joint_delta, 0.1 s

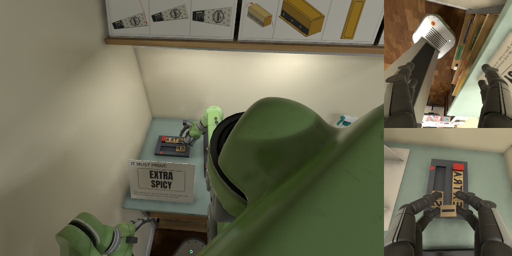R joints 52 -12 65 39 71 -109 32, 468 -452 911, 49 33 -80, 64 -77 7, 28, tips 18 -22 146, 18 22 146, -18 24 147, -18 -23 147. L joints -33 -49 71 91 131 157 -73, 250 1 968, -22 -21 -95, 69 -72 0, 126, tips 18 74 147, 18 -74 147, -18 -74 147, -18 74 147. Torso joints 789. Base. Head -50 49. Camera 82 -61 1633, 42 -51 -75, -77 -64 0

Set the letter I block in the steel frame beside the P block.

R433429518559455587533499t500500500i500500500m500495499r500505499 L500500500501501500501500 B500500500
